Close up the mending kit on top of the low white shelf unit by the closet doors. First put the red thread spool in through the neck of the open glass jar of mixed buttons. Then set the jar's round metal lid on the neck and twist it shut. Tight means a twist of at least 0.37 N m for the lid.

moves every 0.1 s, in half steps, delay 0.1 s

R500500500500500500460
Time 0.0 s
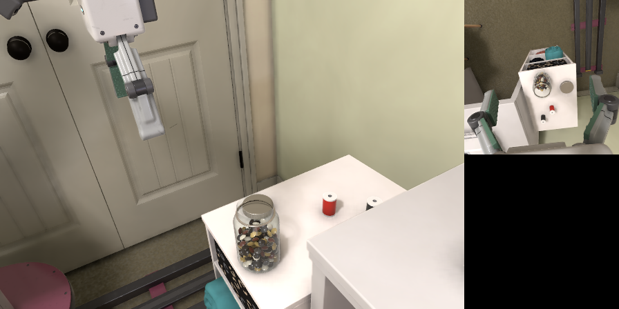C532 R466544346500600500455500589126e351441378

R508504505500498500460
R519512511500494500460
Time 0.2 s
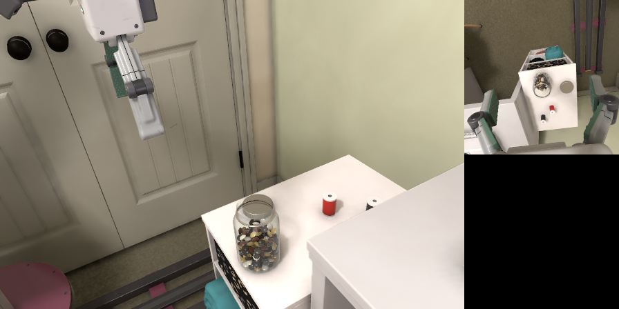C532 R466544346500600500455500589124e351441378

R542524521500488500460
R564536533500482500460
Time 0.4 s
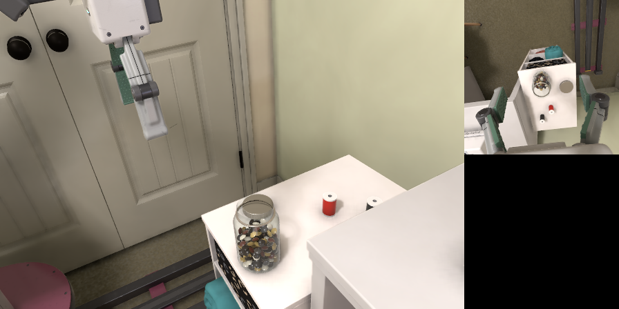C532 R468545347500600500453500588100e352441378

R582546543500476500460
R595554549500472500465
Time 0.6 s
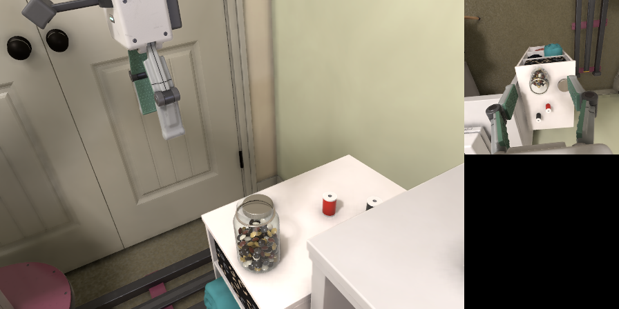C532 R474549350500600500448500586071e356443378

R603558553500468500500
R604560555500468500500
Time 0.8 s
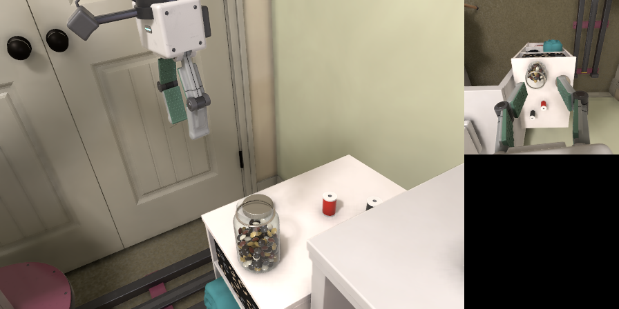C532 R484555356499600500439500579044e368450378

R605560556502468499500
R605560556501468497500
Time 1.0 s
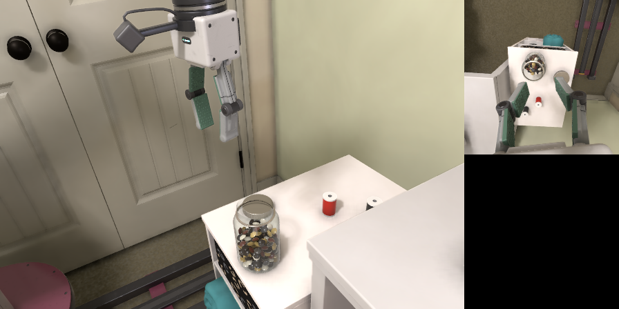C532 R493560360499600500432499573044e376456379

R607562555501468497500
R604564555499468498500
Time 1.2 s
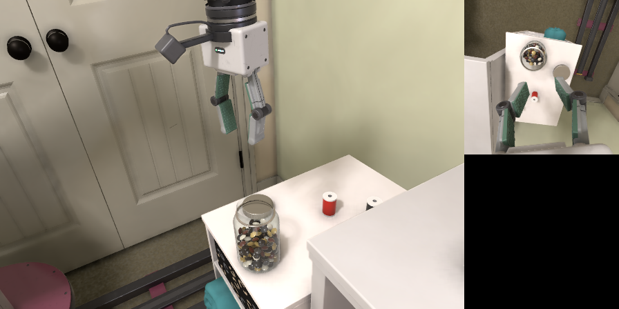C532 R500564364500600500427500568044e380459380

R603568553500468500500
R600570553500468500500
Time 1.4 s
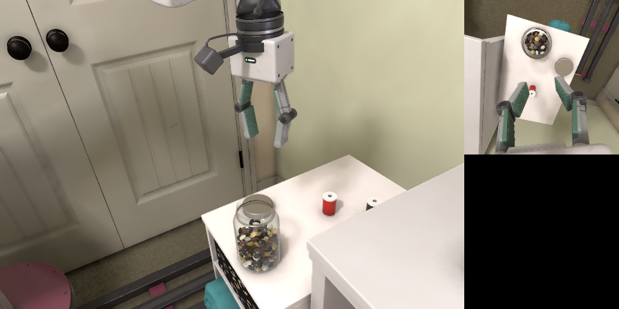C532 R509569369499600500420500561044e388466381

R596576550502468499500
R592582548501468497500
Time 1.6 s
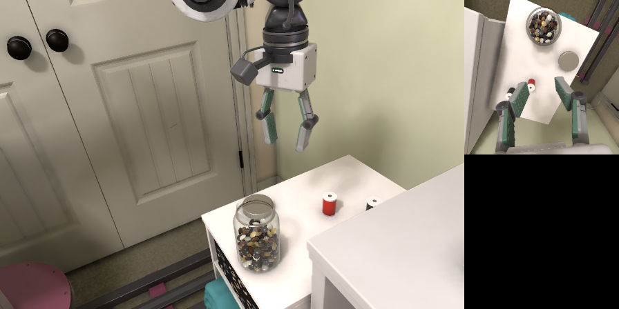C532 R520577374499600500414499551044e399480383

R585590543501470497500
R576598541499470498500
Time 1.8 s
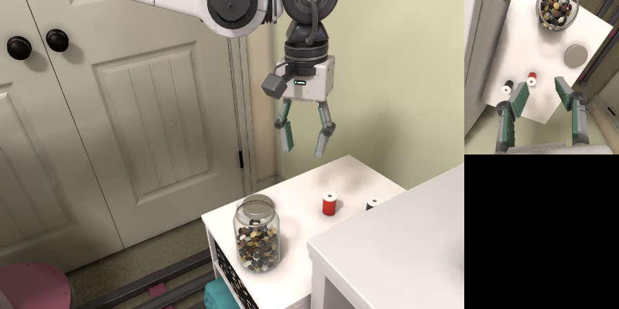C532 R526582377499600500410499544044e402484384

R564604533500472500500
R548604526502476499500
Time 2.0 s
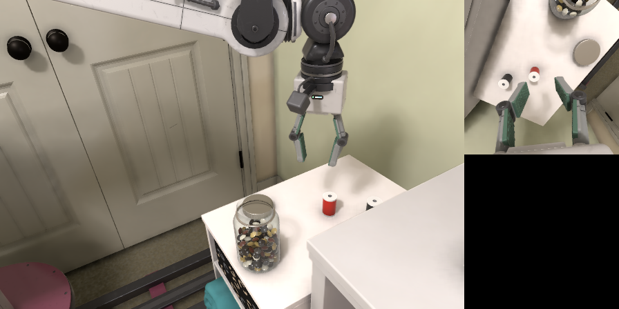C532 R532591381499600500407499536044e408495386

R530590517502482499500
R515568509501488497500
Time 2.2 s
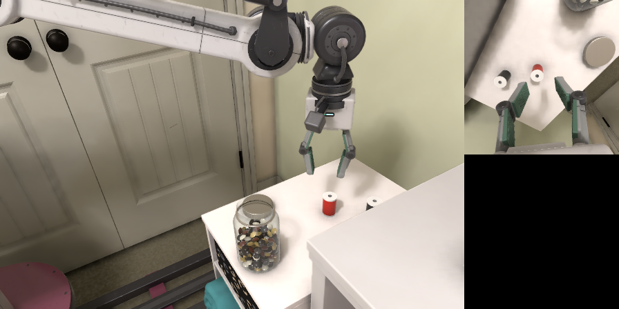C532 R536600383499600500404499530044e412506387

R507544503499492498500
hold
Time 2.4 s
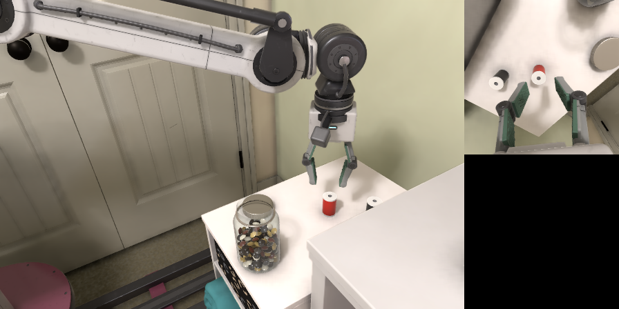C532 R537606384500600500403500526044e414511387

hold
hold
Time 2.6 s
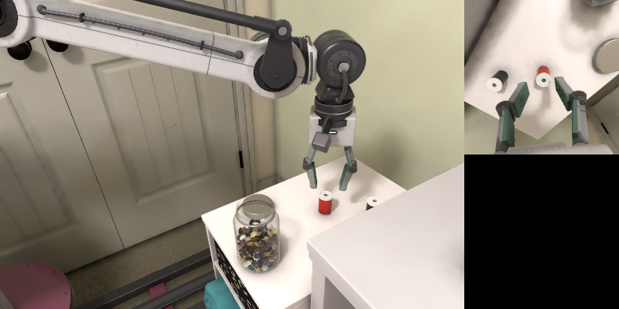C532 R537607384500600500403500525044e414513387

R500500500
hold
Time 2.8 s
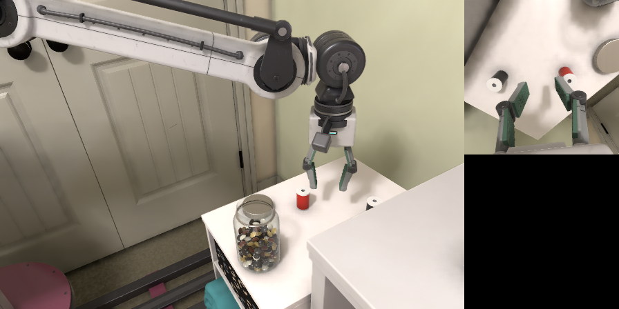C532 R537607384500600500403500525044e414513387

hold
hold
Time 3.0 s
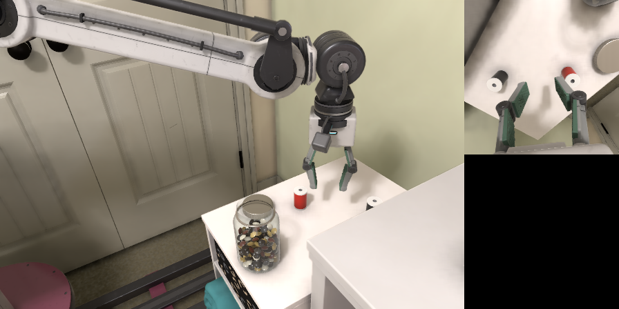C532 R537607384500600500403500525044e414513387

R490490506
R475482513
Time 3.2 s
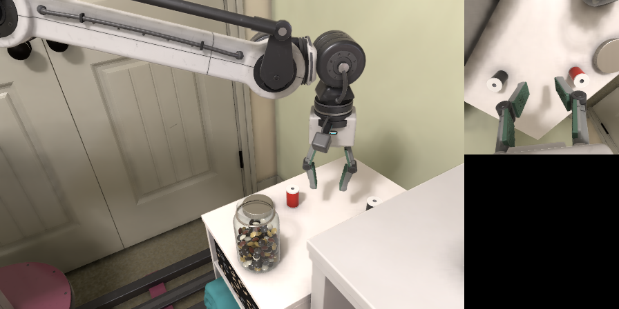C532 R537607384500600500403500525044e414513387

R451482527
R433490536
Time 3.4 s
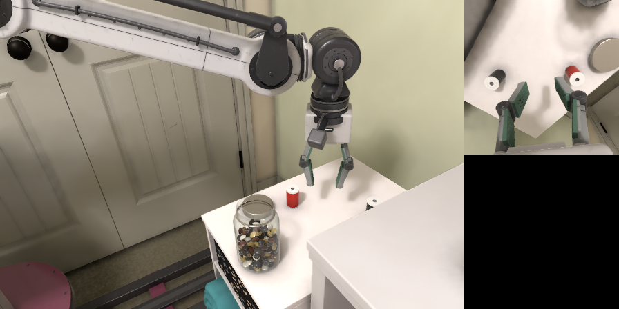C532 R535606385500600500403500525044e414510388

R437504535
R454516525
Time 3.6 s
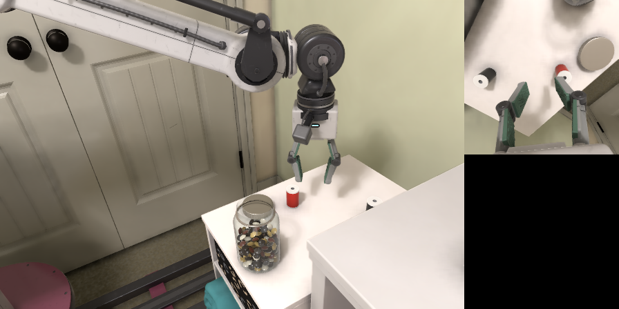C532 R528605389501600500403501525044e409498390

R475518513
hold
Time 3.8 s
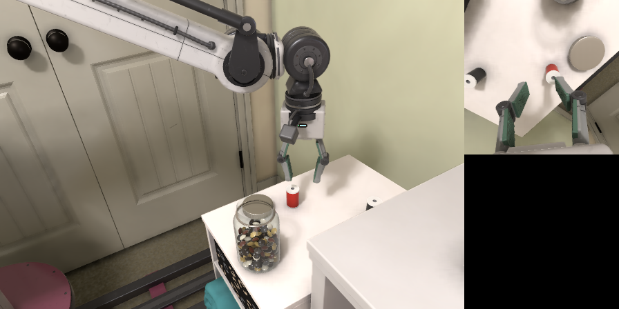C532 R525606390501600500403501525044e409497390

hold
hold
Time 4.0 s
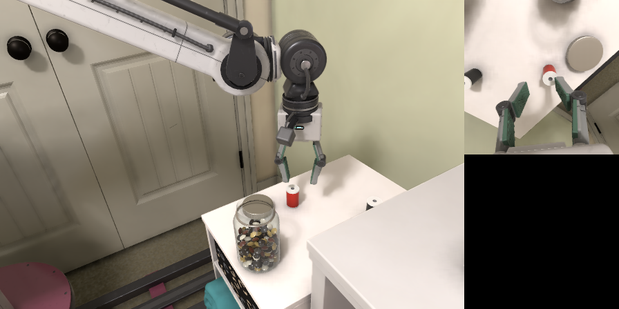C532 R524607391500600500403500525044e408496390

hold
R490492504
R482488509
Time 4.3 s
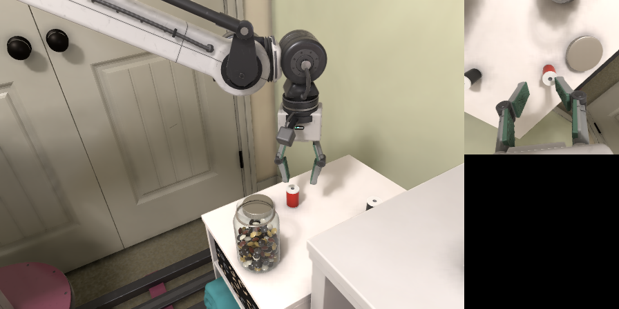C532 R524607391500600500403500525044e409496390

R478494510
R481506507
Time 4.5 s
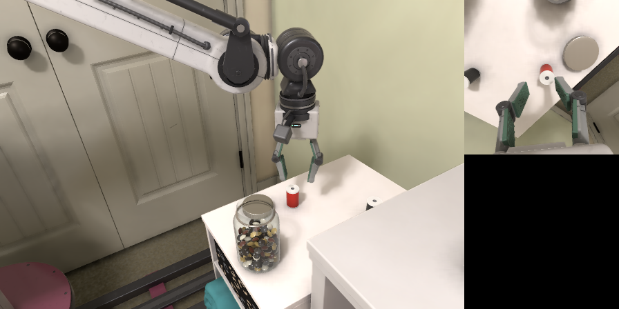C532 R522606392500600500403500525044e407494391

R489510505
hold
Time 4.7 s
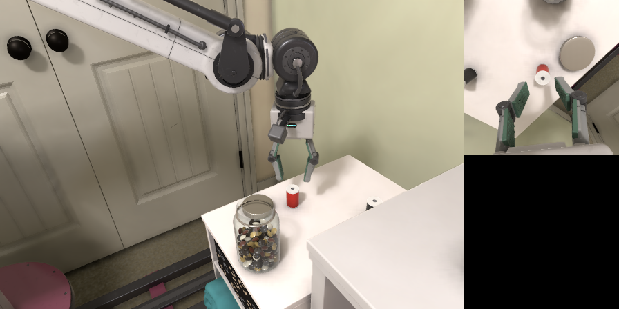C532 R521607392500600500403500525044e407493391

hold
hold
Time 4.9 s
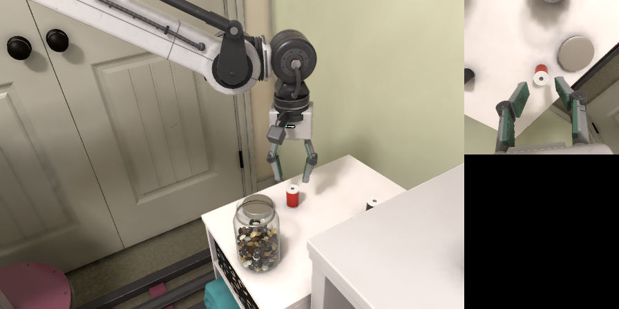C532 R521607392500600500403500525044e407493391

R500510500
R500522500
R500532500
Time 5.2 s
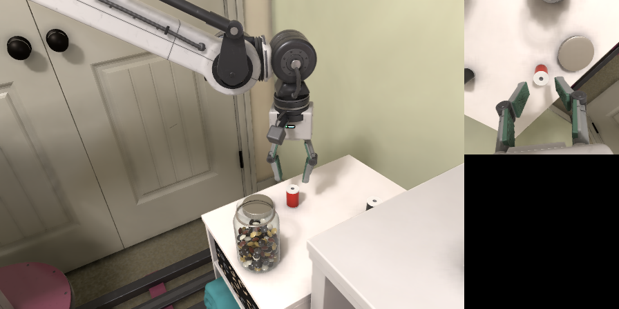C532 R521607392500600500403500525044e407493391

R500536500
R500534500
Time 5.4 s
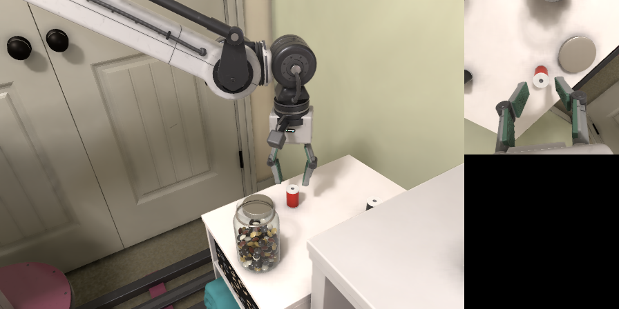C532 R521610392500600500403500525044e408494391

R500528500
R500518500
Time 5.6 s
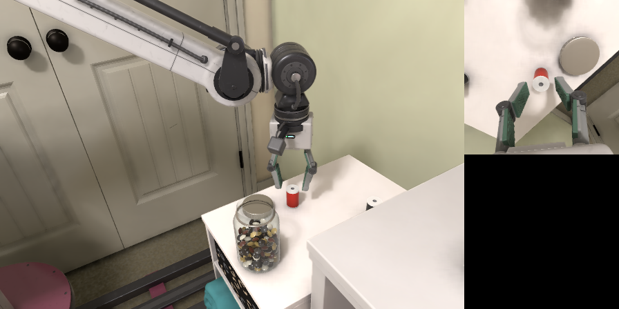C532 R521614392500600500403500525044e409497391

hold
hold
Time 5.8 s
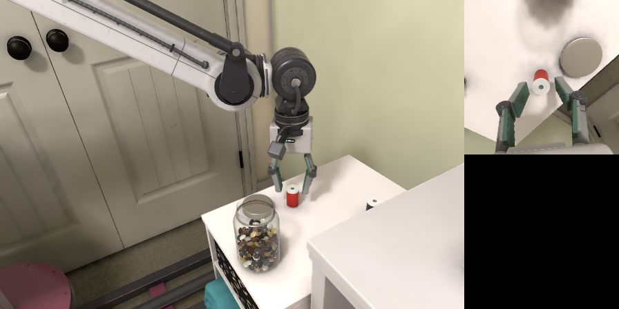C532 R521615392500600500403500525044e409498391

R500500500500500500476
hold
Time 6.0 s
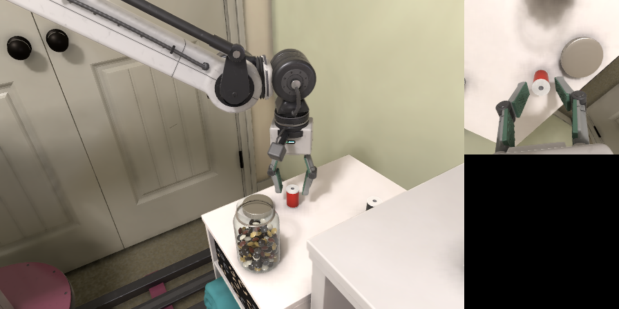C532 R521615392500600500403500525044e409498391

hold
hold
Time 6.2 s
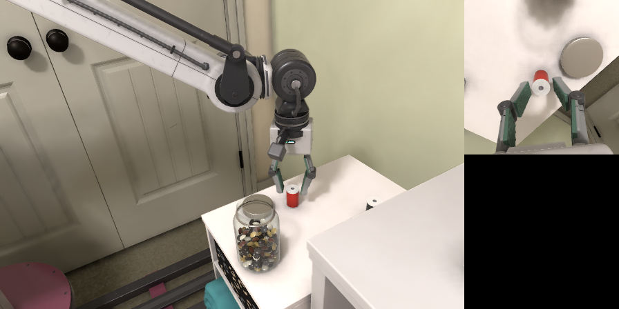C532 R521615392500600500403500525032e409498391

hold
hold
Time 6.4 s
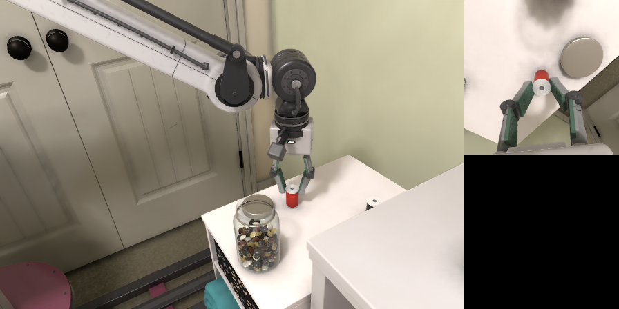C532 R521615392500600500403500525027e409498391

hold
R500500500500500500490
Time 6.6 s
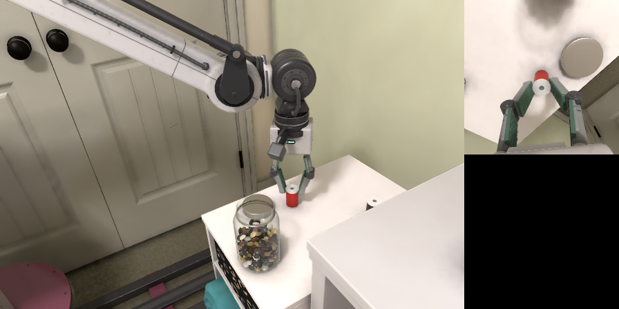C532 R521615392500600500403500525027e409498391

hold
hold
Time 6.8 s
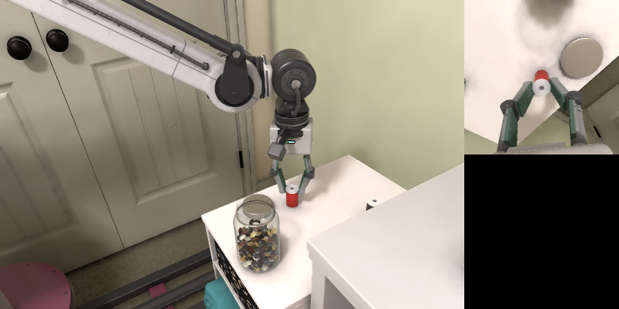C532 R521615392500600500403500525027e409498391

hold
hold
R500486500500498500500
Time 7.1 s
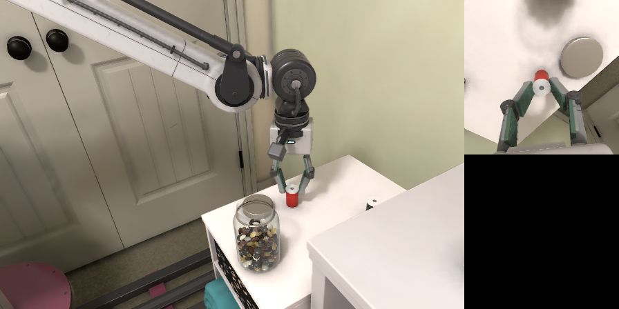C532 R521615392500600500403500525027e409498391

R499468498500496500500
R499440498500492500500
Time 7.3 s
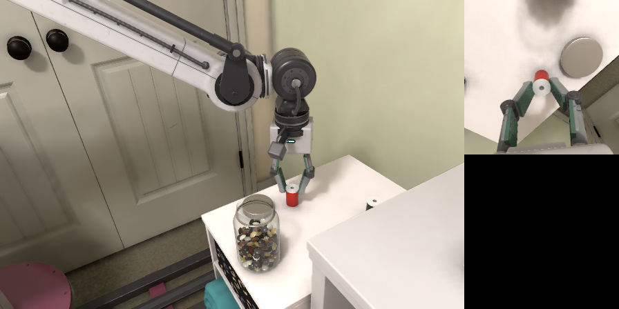C532 R521614392500600500403500525027e409497391

R497418495500490500500
R492396488500486500500
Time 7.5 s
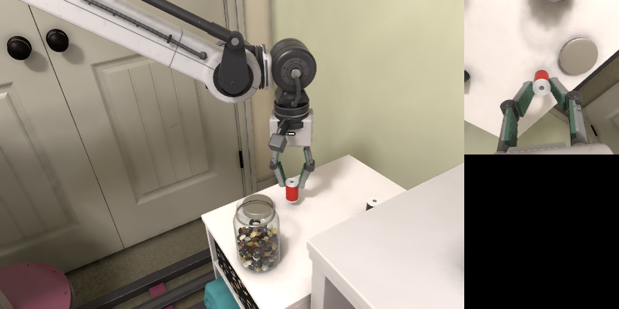C532 R521609392500600500402500522027e408495391

R486386478500482500500
R475386461500476500500
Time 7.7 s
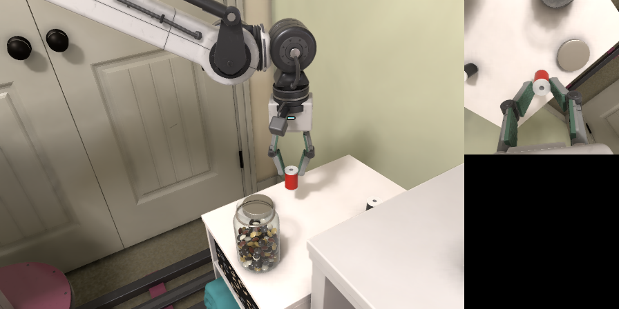C532 R520600391500600500402500518027e405490391

R466396446500472500500
R455412429500468500500
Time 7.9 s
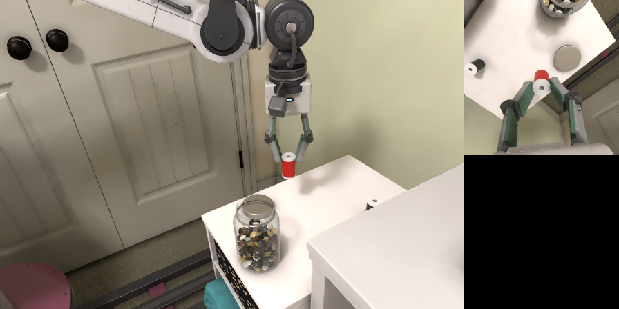C532 R518590388500600500401500511027e402484390

R448430415500468500500
R440452403500468500500
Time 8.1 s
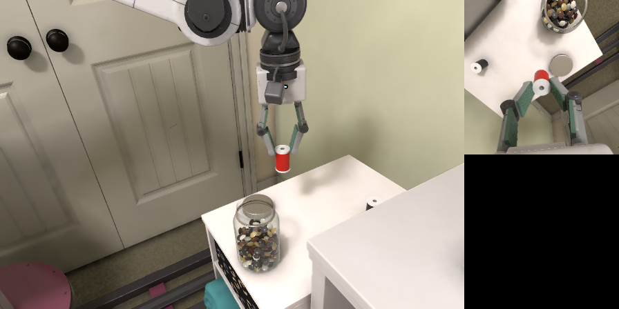C532 R514583381500600500400500501027e397477387

R437470398500468500500
R439486401500470500500
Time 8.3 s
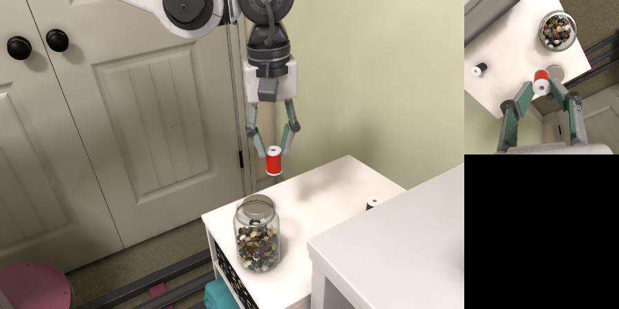C532 R509579373500600500400500492027e393472384

R446498411498474501500
R459512436499482503500
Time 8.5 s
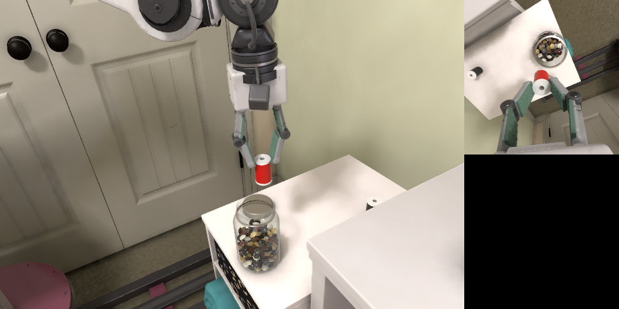C532 R504577364501600500402501483027e389468380

R475518461499488503500
R488518481
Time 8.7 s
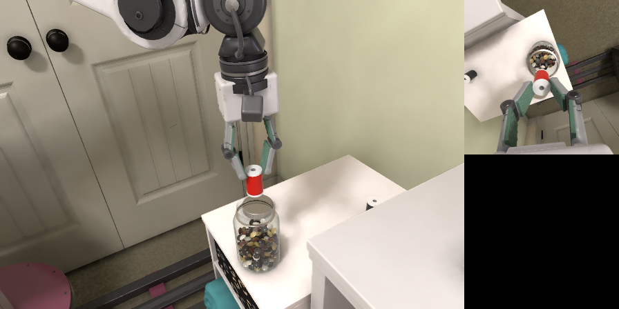C532 R500579359500600500403500477027e387466378

R496510493
hold
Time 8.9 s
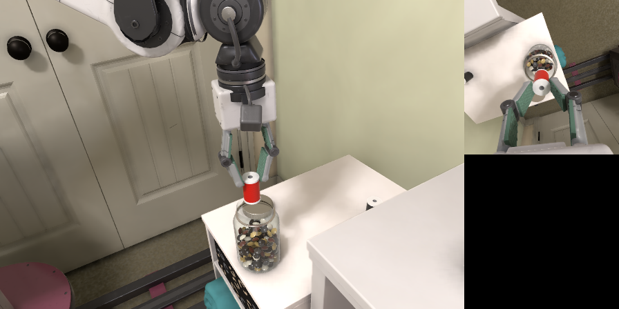C532 R499580358500600500403500476027e387466377

hold
hold
R503516501
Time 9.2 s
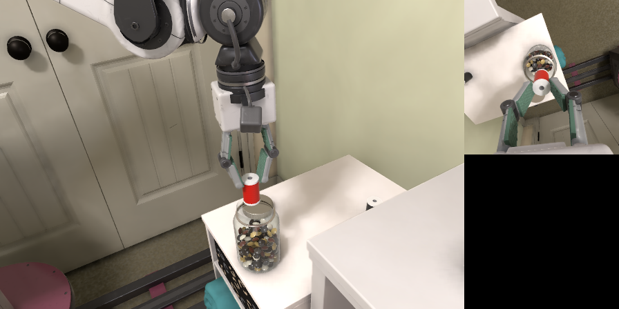C532 R499580357499600500403499476027e387466377

R506532501
R506548501
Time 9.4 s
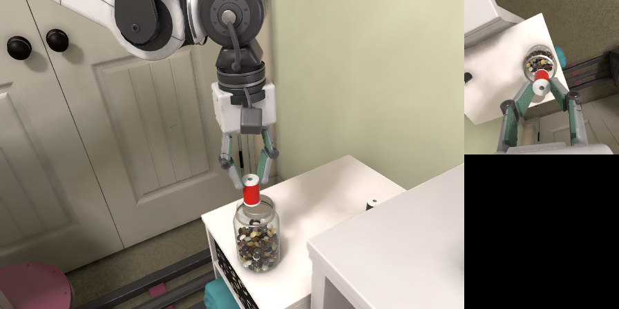C532 R499582357500600500403500476027e387466377

R504554500
R502552499
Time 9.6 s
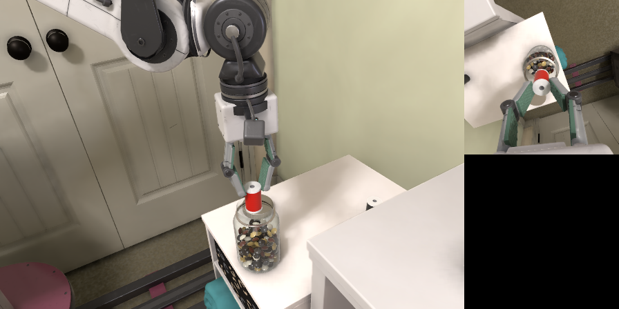C532 R500586358500600500403500476027e389468376

R500546500500500500510
R500530500500500500508
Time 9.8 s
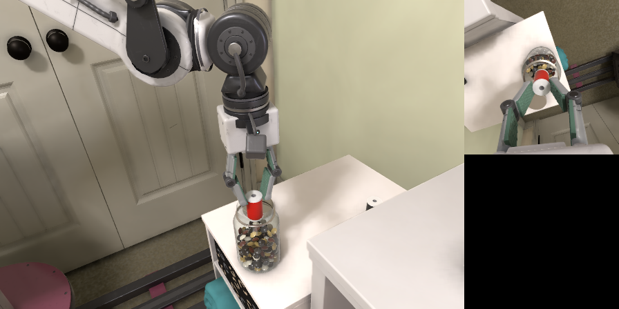C532 R500590357500600500403500476027e391470376

hold
hold
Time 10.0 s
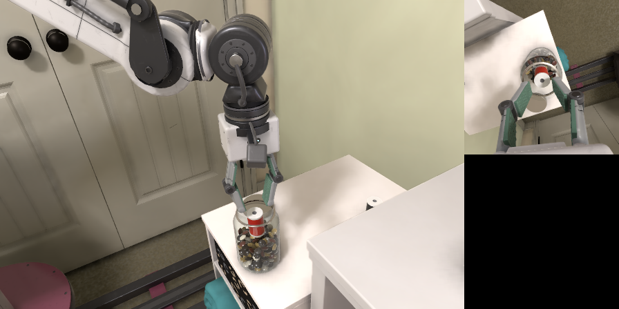C532 R500593357500600500403500476035e392472376

hold
hold
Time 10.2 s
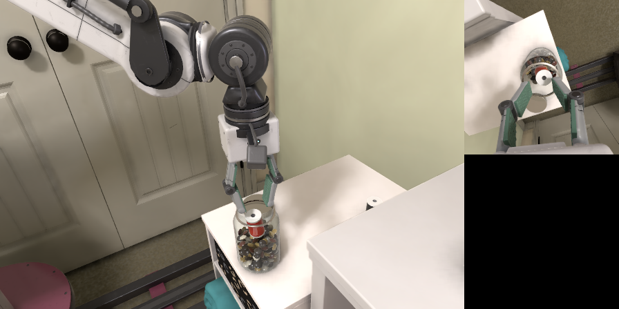C532 R500593357500600500403500476035e392472376

hold
hold
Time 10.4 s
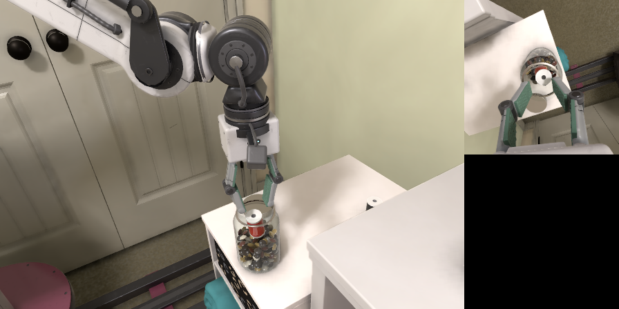C532 R500593357500600500403500476035e392472376

hold
hold
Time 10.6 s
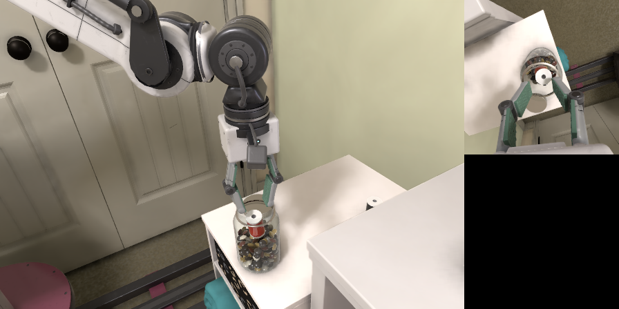C532 R500593357500600500403500476035e392472376

R500486504500498500500
R500470512500496500500
